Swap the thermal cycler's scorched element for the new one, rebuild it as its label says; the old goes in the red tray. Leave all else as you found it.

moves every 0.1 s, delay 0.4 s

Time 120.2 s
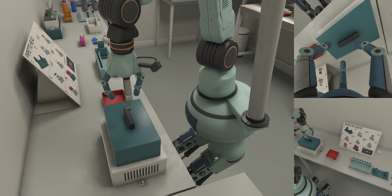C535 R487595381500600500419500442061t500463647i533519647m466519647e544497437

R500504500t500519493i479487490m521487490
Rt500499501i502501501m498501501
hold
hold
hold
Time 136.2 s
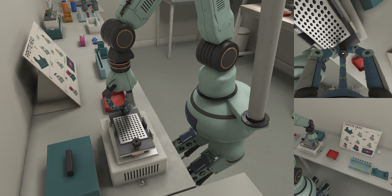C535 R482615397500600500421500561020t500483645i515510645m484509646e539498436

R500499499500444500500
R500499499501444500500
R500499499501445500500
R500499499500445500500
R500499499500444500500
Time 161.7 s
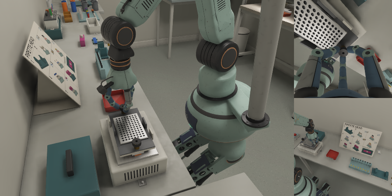C535 R482613397499600500435500576020t500483646i516511646m484508646e540498437

R500500499500445500500
R500500499501444500500
R500500499501443500500
R500500499500444500500
R500500499500444500500
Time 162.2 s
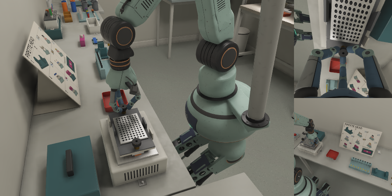C535 R482613397500600500402500482020t500483646i516510646m485509646e540498437

R501500499500444500500
R501500499500444500500
R501500499501447500500
R501500500501457500500
R501500500500469499500i488494494m512495494
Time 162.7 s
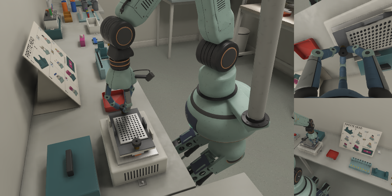C535 R482613397500600500467500406020t500482646i516509646m485508645e540498437

R501500500500484499500
R501500500500495500500
hold
hold
R501493500
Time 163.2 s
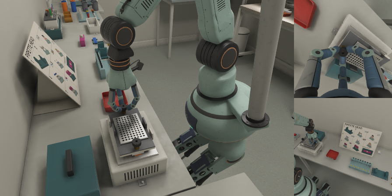C535 R482613397500600500543500410020t500482646i516510646m485508645e540498436

R500485499500502500500
R497480497500507500500
R492481494500514500500t499508496i491494495m509496496
R484488489500525500500t499506497i493495496m507497497
R477496484500535500500t499506497i492495496
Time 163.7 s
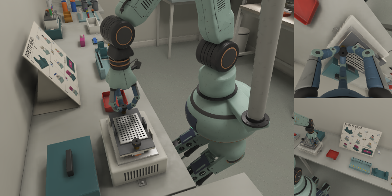C535 R482612397500600500545500411020t500482646i516510646m485508645e541498437

R474500482500540500500t499507497i491494496m508496497
R474503482500541500500t499508497i489494495m509495496
R474504482499540500500t499509496i488493494m511494495
R474505482499540501500t499509496m512494494
R475507482500541501500t499509496i488492494
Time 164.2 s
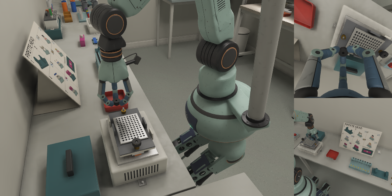C535 R474604392500600500503500400021t500482646i517510646m485509645e536500433

R475508482500541500500t499509496
R474510482499541501500t499509496
R474511483499540501500
R474511482499540501500
R475512482499540501500
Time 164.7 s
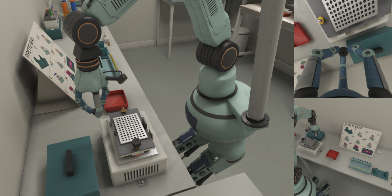C535 R460607382500600501432501426020t500482646i516510646m485509646e523507425

R477516484500537500500
R480521486500532500500
R487525491500520501500
R495525497499508501500
R500520500t499507496i489494495m509495495
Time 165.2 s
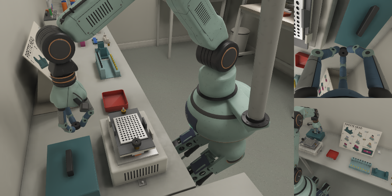C535 R446614372500600500400500492020t500482646i516510646m485509646e512519416

R500513500t499506497i492496496m508496496
R500506500t499506497
Rt499506498
Rt499507497i491495496
R500501500t499506498i492495497
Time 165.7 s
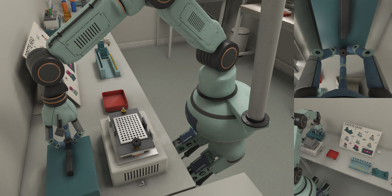C535 R441626369500600500402500517020t500482645i516510646m485509646e506525413

Rt499504498i494496497m506497497
Rt500501499i498499499m502499499
Rt500499500i501501500m499501500
Rt500497500i503502500m497502500
Rt500495500i504502500m496502500
Rt500493500i506503500m494503500
Rt500495501i504501501m495503501
Rt500497501
hold
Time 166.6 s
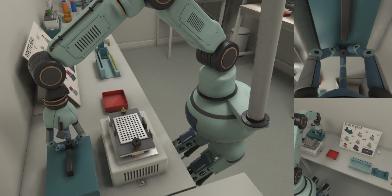C535 R441627369500600500401500517027t500479646i519512646m482511646e506525413

hold
R500492500m499500500
R501484500500501500500
R504478499500504500500
R509474498500508500500
R520475496500518500500
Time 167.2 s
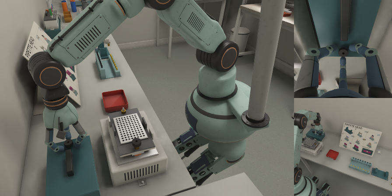C535 R441626369500600500401500517037t500473647i523513647m477513646e507524413

R531479494500528500500
R537482493500533500500
R538485493500535500500
R538488493500536499500
R538490492500536499500
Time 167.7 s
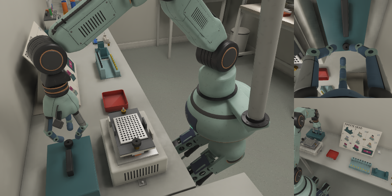C535 R448614368500600500407500537038t500473647i523513647m477513646e515516416

R539492492500536500500
R540494492500536500500
R540496492499537499500
R538497492499536499500
R537499493500535499500
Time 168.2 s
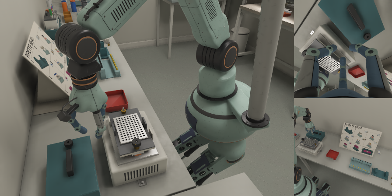C535 R467607364500600500444500583038t500473647i523513647m477513646e525508419

R534502494500532499500
R523509495500522500500
R512513497500512500500
R505509499
R501503500
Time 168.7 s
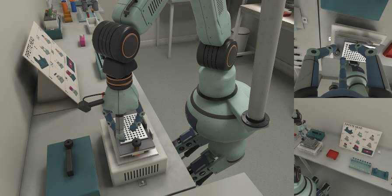C535 R490605360500600500514500599038t500473647i523513647m477513646e536502423

hold
hold
hold
R499507500
R499513500
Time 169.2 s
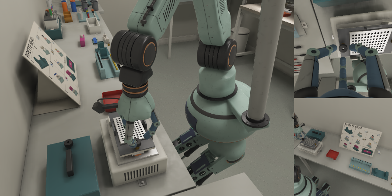C535 R495609358500600500530500595038t500473647i523513647m477513646e536502422

R500514500
R500510500
R500505501
hold
hold
hold
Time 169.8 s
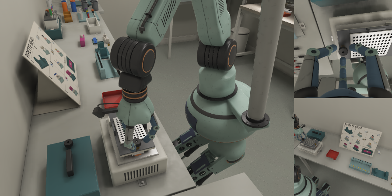C535 R495614358500600500530500595038t500473647i523513647m477513646e535503420

Rt500511500i490495500m510495500
Rt500504499i494497498m505497498
R500500499500499500500t500503500i496498500m503498500
Rt500501500i496498500m504498500
R500500500500499500500t500499501i499500501m503499501
Rt500499500i501500500m504498500
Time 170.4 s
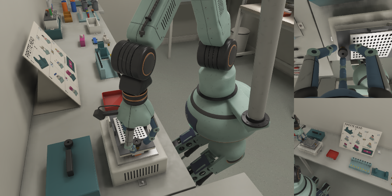C535 R495614359500600500530500595033t500476647i522512647m478512647e535504420

R500500500499499500500t500506498i492495496m507496497
R500501500500497500500t500513494i484490491m515492491
R500500500500493500500t500517491i478487486m521488486
R500500499500488500500t500511495i485491492m514493492
R500500500500485500500t500510496
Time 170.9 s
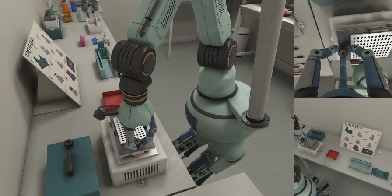C535 R495614359500600500528500596025t500479647i518510647m483509647e535503420

R500499500500483500500
R500500500500482500500
R500500500500481500500
R500500500500479500500
R500500500500477500500
